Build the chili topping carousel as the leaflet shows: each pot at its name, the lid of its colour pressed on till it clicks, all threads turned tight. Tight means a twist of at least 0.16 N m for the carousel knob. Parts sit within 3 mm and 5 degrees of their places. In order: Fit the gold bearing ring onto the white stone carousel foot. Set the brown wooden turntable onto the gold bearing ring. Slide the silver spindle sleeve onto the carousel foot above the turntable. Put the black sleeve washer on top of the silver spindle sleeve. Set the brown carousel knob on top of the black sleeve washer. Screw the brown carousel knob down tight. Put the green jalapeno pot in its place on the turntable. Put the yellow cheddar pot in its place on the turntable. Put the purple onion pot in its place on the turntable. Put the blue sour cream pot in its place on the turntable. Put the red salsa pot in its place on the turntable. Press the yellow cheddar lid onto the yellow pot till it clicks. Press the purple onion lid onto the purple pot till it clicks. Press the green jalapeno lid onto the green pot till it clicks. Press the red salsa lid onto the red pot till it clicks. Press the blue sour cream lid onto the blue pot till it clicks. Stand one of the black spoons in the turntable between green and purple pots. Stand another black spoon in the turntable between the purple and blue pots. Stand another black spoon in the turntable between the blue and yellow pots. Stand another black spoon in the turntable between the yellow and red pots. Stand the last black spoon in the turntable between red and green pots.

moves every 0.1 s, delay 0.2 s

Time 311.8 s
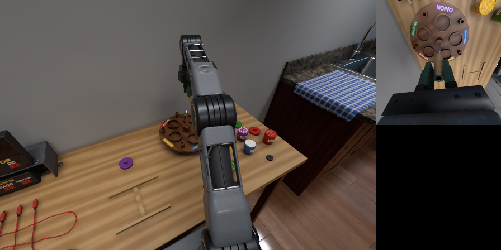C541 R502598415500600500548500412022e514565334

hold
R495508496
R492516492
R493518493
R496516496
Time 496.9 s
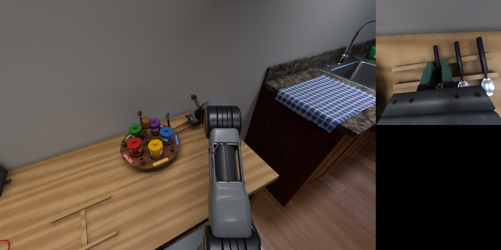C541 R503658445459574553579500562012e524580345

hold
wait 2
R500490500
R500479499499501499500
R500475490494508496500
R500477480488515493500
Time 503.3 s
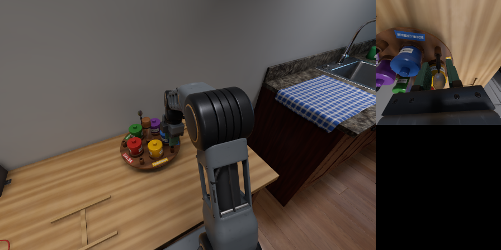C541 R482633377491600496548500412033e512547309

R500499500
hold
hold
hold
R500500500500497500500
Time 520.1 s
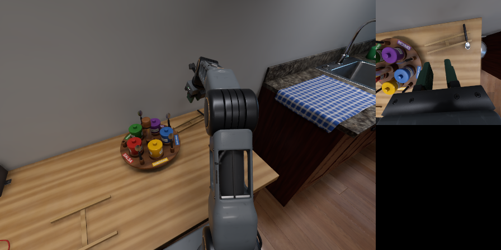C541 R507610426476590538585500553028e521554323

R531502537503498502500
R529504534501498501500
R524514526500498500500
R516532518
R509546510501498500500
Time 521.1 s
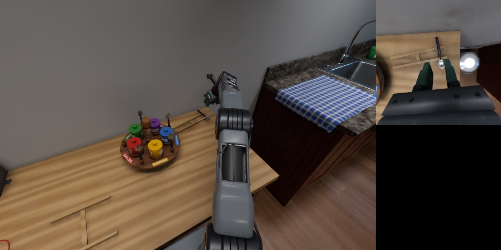C541 R527636450470586540581500559028e532584346

R500517499
R500507499
hold
hold
hold
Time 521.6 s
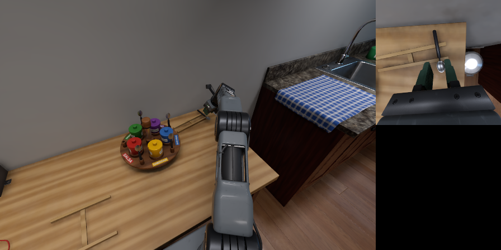C541 R527648450470586540580500560028e532587348

hold
hold
R499499500
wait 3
R496505507505499503500
R490510515509499506500
R488515518510499508500
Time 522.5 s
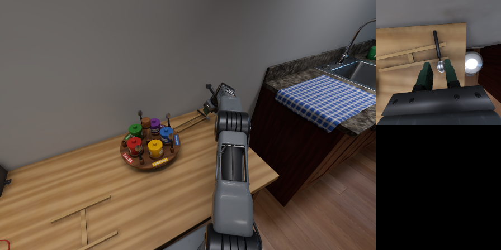C541 R527647450470587540580500560028e532587348

R487517518510498508500
R491519513507499505500
R495518507503500502500
R498510502
R500503500501500500500
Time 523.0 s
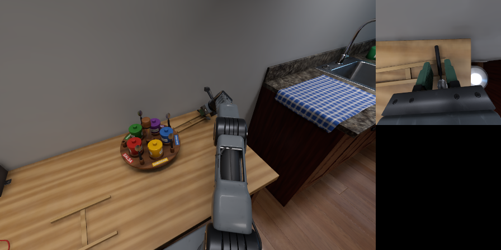C541 R522655458459575552579500562028e532596351

R500500500
R500500500500500500472
hold
R500500500
hold
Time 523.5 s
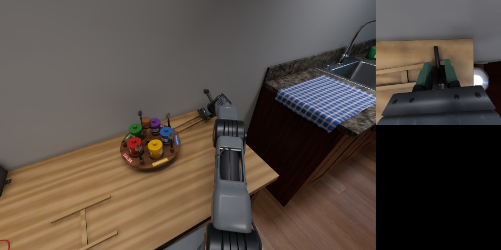C541 R521658458459574553579500562028e532598351

hold
hold
hold
hold
hold
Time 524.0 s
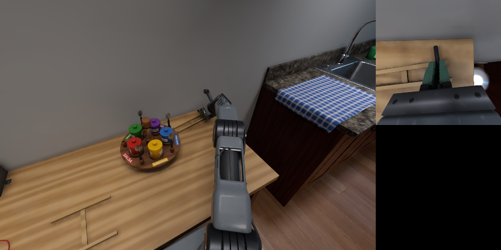C541 R521658458459574553579500562009e532598351

hold
R500489500
R498478499500499500500
R488470490497494497500
R477467481494488495500
R468463474492484492500
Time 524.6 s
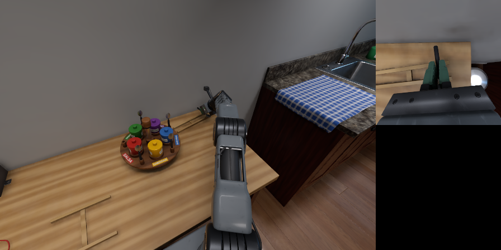C541 R520652458458575552578500563008e532596351

R463463469491481490500
R460463467491480489500
R460464467491480489500
R461464468492480489500
R461464468493479488500
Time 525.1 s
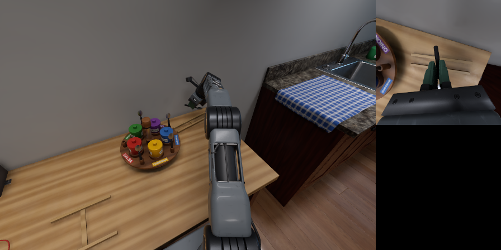C541 R502632442460588527554499584008e524581346

R460466468495479487500
R459468467495479487500
R457471466496480486500
R456475466497480485500
R455480465499479484500
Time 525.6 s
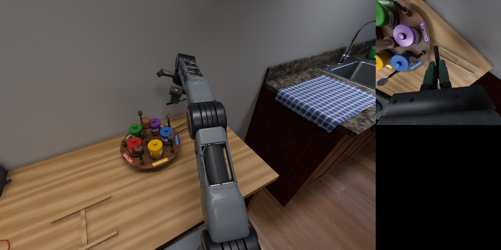C541 R481614425476597505520500598008e511575341

R454486465500479483500
R453491465501479481500
R453496466502480480500
R453504467505480478500
R454511469508480476500
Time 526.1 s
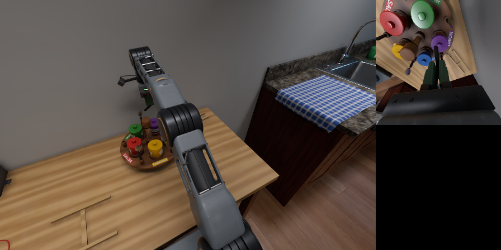C541 R456606406508600502481500598008e494572333

R457520472510481474500
R461527476512483474500
R466531478514485475500
R472532480515486477500
R481527485512489483500
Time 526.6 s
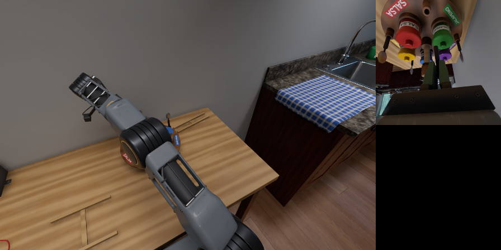C541 R434615391547584528449500586008e475576322

R489519490508493489500
R496509495504497495500
R498503498
hold
hold
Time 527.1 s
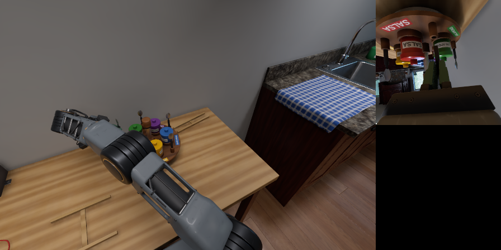C541 R426626385559565548438500578008e466581315

R501505500
R501510499
R500511499
R500510500
R500509500
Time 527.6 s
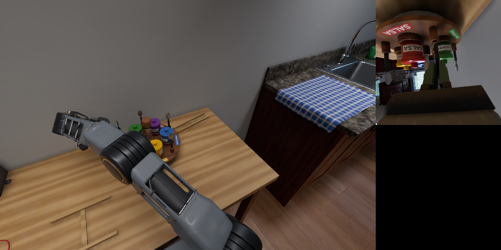C541 R426628385559565547438500578008e465581315

R500508500
R500505500
hold
hold
hold
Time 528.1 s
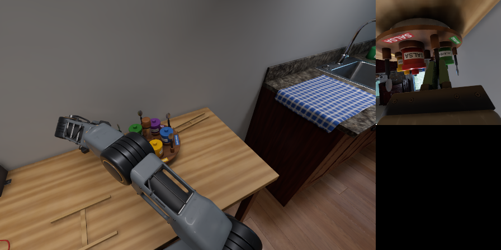C541 R426632385559565547438500578008e465582315

R500505500
R500511500
R500514500
R500512500500500500525
R501508500
hold
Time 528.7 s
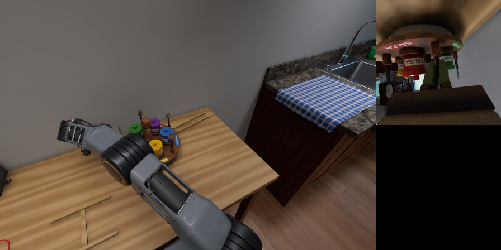C541 R426637385559565547438500578008e464584316

R500500500
hold
hold
R500500500499500500500
R501498500496500504500
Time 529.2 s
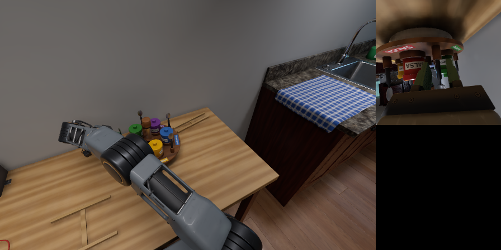C541 R426638385559565547438500578033e464584316

R501497501493500510500
R502495501488500516500
R501493501484500520500
R501491501481500523500
R501491501481500525500
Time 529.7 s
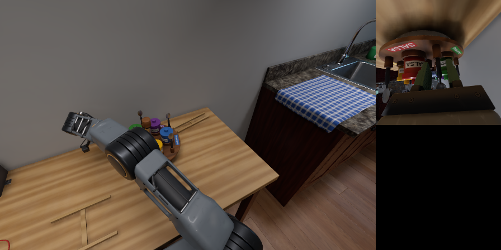C541 R426637385547580537437500578033e468579317

R501490501481501524500
R500490501482501522500
R500492501486500518500
R500495501491500512486
R500497500495500506500
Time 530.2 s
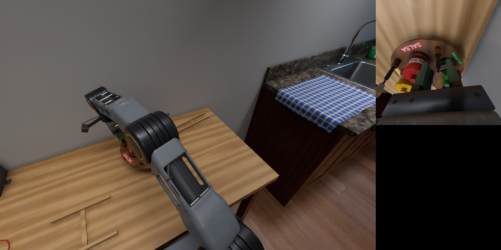C541 R427632386508599506438500578033e479571321

hold
hold
hold
hold
R500501500500504500500
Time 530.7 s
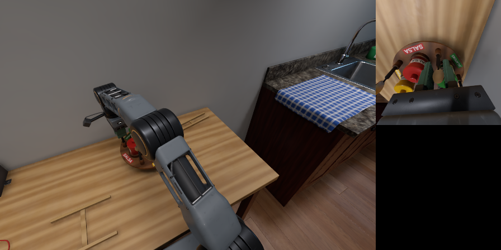C541 R427631386500600500437500578022e482570323

R500501500500522500500
R500501500500541500500
R500501500500550499500
R501501500500552499500
R500501500500553500500
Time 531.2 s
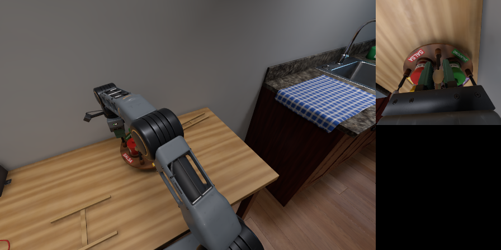C541 R426631386500600500474500596022e482570323

R500501500500553500500
R500501500499553500500
R500501500500550500500
R500501500500541500500
R500501500500530500511
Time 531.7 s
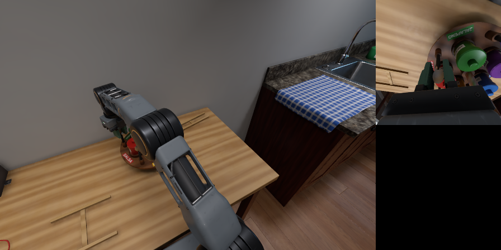C541 R427631386500600500566500575022e482570323

R500501500500516500500
R500501500500505500500
hold
hold
hold
